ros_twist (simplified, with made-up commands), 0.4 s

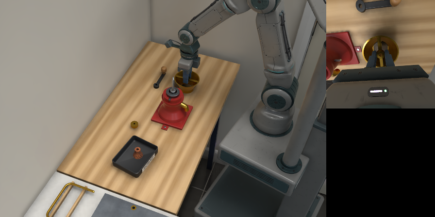R 430 30 59, 0 0 -100, 21 -98 0, 23. Camera -198 1104 1194, 39 -56 -73, -82 -57 0

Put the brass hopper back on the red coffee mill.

twist: {linear: {x: 0.000, y: 0.000, z: 0.047}, angular: {x: 0.00, y: 0.00, z: 0.00}}
gripper: {position: 0.000}
